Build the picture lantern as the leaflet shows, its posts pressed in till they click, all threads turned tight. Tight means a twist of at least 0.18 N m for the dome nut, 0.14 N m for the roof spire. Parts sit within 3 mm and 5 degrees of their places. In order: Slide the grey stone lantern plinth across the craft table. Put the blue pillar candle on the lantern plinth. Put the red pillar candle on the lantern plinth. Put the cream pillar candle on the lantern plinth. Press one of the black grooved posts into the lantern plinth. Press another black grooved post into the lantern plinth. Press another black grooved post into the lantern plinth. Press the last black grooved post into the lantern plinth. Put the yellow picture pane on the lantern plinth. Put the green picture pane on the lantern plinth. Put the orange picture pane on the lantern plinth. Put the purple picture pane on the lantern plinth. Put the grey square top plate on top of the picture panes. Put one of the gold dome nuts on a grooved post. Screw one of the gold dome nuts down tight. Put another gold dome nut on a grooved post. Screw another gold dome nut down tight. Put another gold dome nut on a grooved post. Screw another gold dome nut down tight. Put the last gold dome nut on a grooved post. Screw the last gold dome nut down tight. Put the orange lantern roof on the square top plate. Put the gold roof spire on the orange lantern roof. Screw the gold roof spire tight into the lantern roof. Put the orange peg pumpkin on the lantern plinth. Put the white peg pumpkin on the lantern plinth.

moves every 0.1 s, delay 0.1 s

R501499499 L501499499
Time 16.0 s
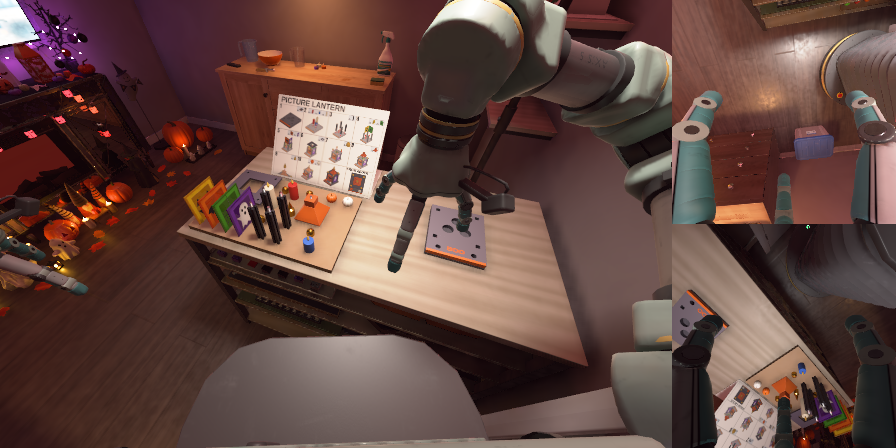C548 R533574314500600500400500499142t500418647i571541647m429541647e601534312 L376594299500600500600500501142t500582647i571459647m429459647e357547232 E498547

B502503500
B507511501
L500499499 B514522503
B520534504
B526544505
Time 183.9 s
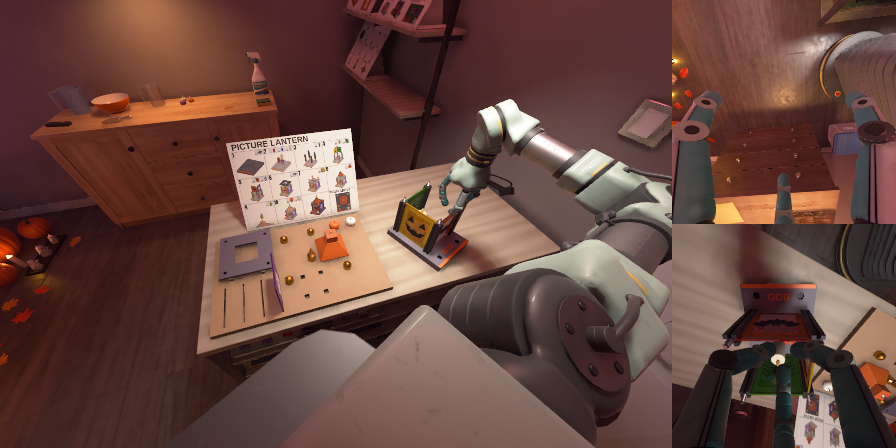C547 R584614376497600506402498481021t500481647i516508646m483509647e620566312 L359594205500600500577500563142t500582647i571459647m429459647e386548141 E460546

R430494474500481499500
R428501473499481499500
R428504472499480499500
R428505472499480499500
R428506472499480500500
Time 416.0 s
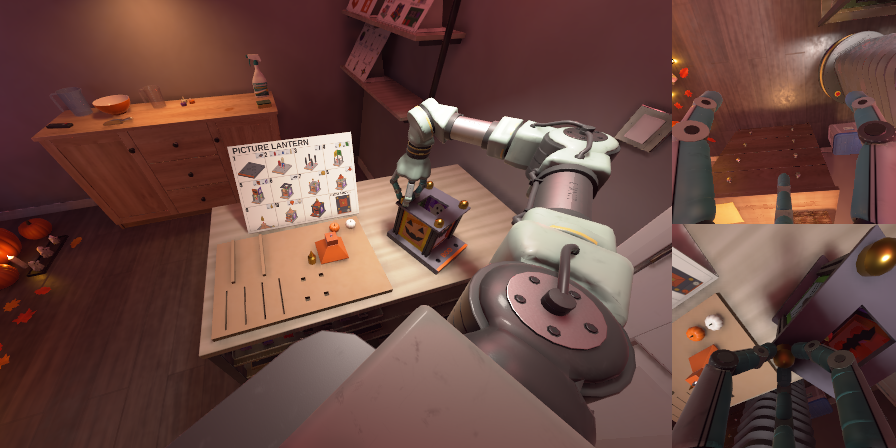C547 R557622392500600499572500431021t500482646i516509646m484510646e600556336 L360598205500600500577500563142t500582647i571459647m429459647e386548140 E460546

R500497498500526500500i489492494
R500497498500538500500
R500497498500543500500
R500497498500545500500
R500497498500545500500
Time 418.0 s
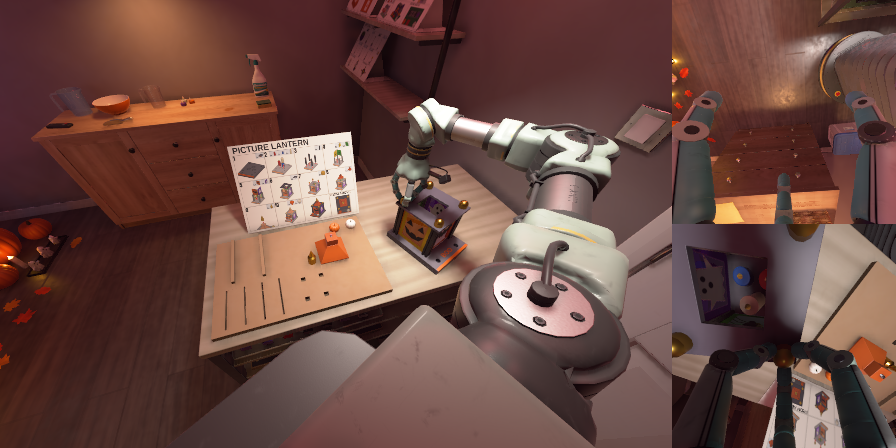C547 R557622392500600500402500480020t500482646i515509646m484510646e601557336 L360597205500600500577500563142t500582647i571459647m429459647e386548140 E460546

R500497498500545500500
R499496499500545500500
R500496499500543500500
R500496499500532500500
hold
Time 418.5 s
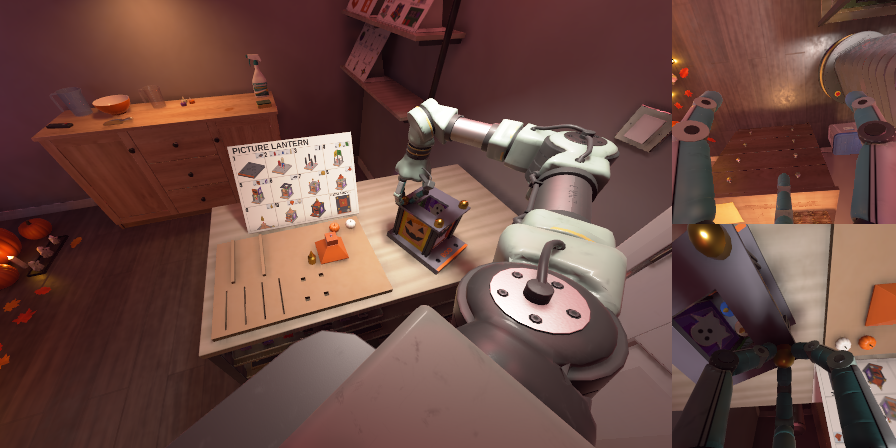C547 R557622392500600500408500539020t500482646i515509646m484510646e601558336 L360598205500600500577500563142t500582647i571459647m429459647e386548140 E460546

hold
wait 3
R500496498t500506498i492495496m507496497
R500495498500497500500t500499500i499500500m501500500
R500495498500479500500t500498500i501501500m499501500
R500496498500458500500t500498500i502501500m498501500
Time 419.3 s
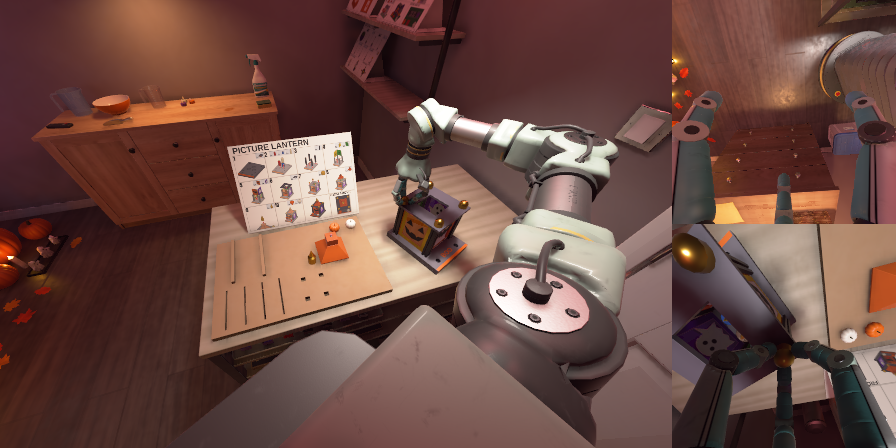C547 R557622392500600500412500548022t500481647i516509647m484510646e601558336 L360598205500600500577500563142t500582647i571459647m429459647e386548140 E460546

R500498498500441500500t500497499i503502499m497502499
R500499499500433500500
R500500499500430500500t500498500m498501500
R500499500500429500500i502501500
R501499499501429500500t500499501
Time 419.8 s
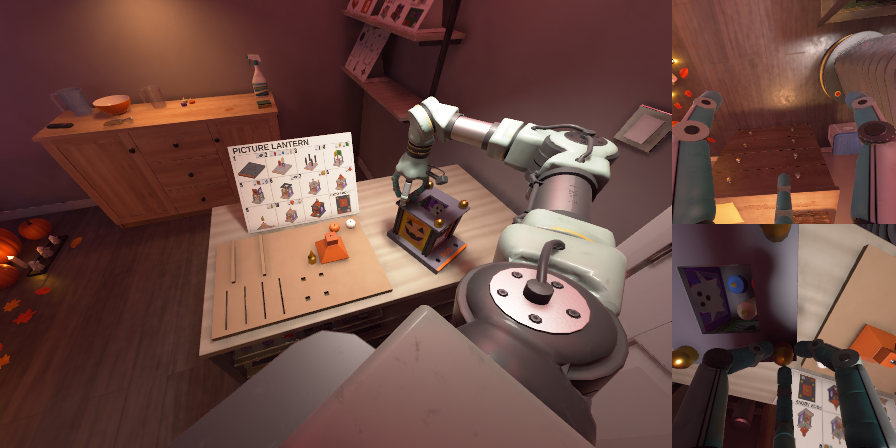C547 R557621392500600500402500481029t500477646i519511646m481512646e601558336 L360598205500600500577500563142t500582647i571459647m429459647e386548141 E460546

R501499499501429500500
R501499499501429500500t500499500i501500501m499500500
R501499499500432500500
R500499499500449500500
hold
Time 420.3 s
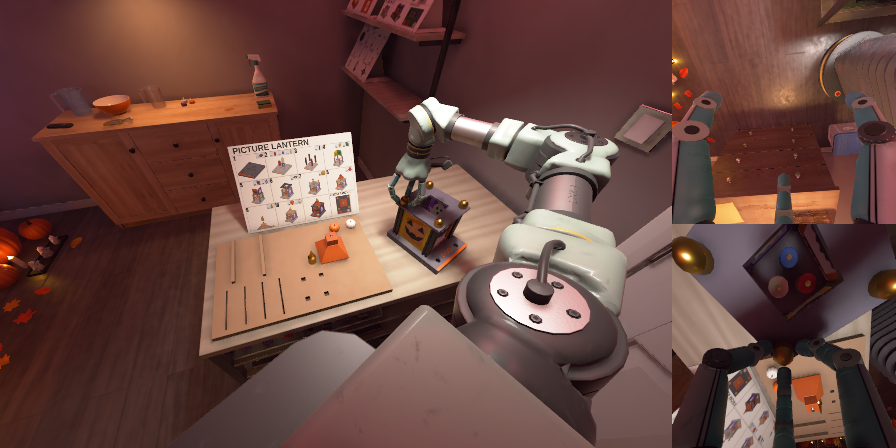C547 R557621392500600500458500409032t500476647i521512647m479512646e601558336 L360598205500600500578500563142t500582647i571459647m429459647e386548141 E460546

hold
Rt500504500i496498500m503498500
R501498499500499500500t500505500i495497500m504498500
Rt500505500i495497500
Rt500505500i495497500m504498500
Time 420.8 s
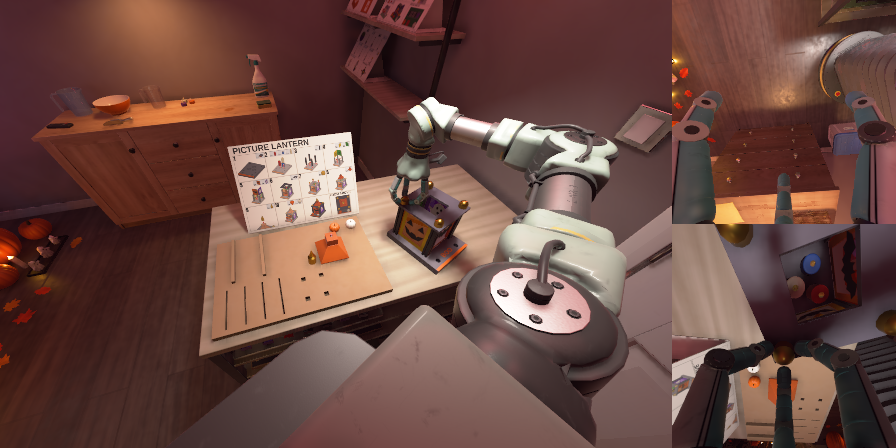C547 R557621392499600500483500402027t500479647i519511647m481511646e601558336 L360598205500600500577500563142t500582647i571459647m429459647e386548141 E460546

Rt500499500i499500500m504498501
Ri499500499m504498500
Rt500505498i494496497m503498498
Rt500510496i488493494m508495495
Rt500512495i486492493m510494493
Rt500510496
